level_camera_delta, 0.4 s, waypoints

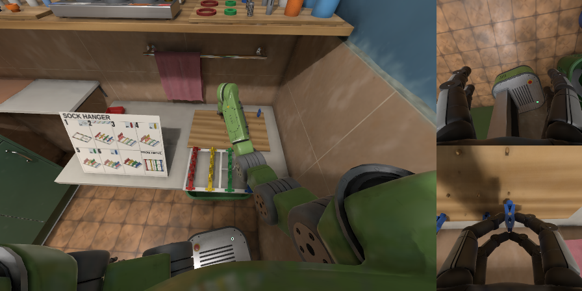R 47 577 652, 3 85 52, -100 0 6, 11, tips 19 -12 146, 18 15 146, -18 5 143, -18 -6 143. L -441 788 -111, 0 100 0, 23 0 97, 126, tips 18 74 147, 18 -74 147, -18 -74 147, -18 74 147. Base. Head -12 54. Camera 1471, 0 81 58, 100 0 0

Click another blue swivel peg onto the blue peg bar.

R520450440498500499489t499519490i500472486m500482491r500518491 L500500499 B500500500
